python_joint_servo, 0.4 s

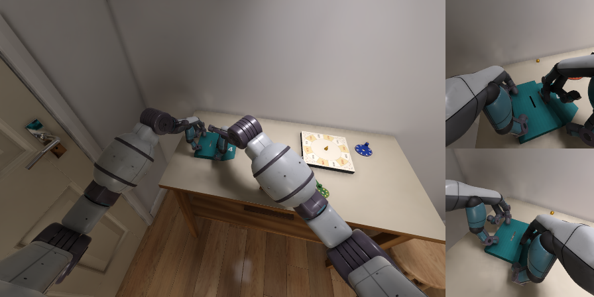R joints 58 14 -49 99 25 -76 58, 696 142 36, -13 37 -92, 99 8 -11, 36, tips 22 18 143, 23 95 144, 8 55 93. L joints 41 32 -14 102 44 -67 28, 742 223 33, 0 -43 -90, -100 -1 1, 38, tips 22 -18 143, 22 -98 145, 8 -54 93. Torso joints 479. Base. Head 11 49. Camera 191 15 640, 65 13 -75, 20 -98 0
right.servo_j([1.014, 0.241, -0.851, 1.736, 0.438, -1.333, 1.010])
right.gripper.move(0.036)
right.move_thumb(0.022, 0.018, 0.143)
right.move_index(0.023, 0.095, 0.144)
right.move_middle(0.008, 0.055, 0.093)
left.servo_j([0.714, 0.561, -0.252, 1.775, 0.776, -1.161, 0.496])
left.gripper.move(0.038)
left.move_thumb(0.022, -0.018, 0.143)
left.move_index(0.022, -0.098, 0.145)
left.move_middle(0.008, -0.054, 0.093)
torso.move(0.479)
base.move(0.000, 0.000, 0.000)
head.move(0.200, 0.849)

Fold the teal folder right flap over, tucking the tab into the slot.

right.servo_j([1.047, 0.259, -0.857, 1.727, 0.448, -1.307, 0.941])
right.gripper.move(0.037)
right.move_index(0.022, 0.098, 0.145)
left.servo_j([0.710, 0.557, -0.256, 1.765, 0.772, -1.153, 0.491])
left.gripper.move(0.040)
left.move_thumb(0.020, -0.017, 0.144)
left.move_index(0.020, -0.100, 0.145)
left.move_middle(0.008, -0.054, 0.094)
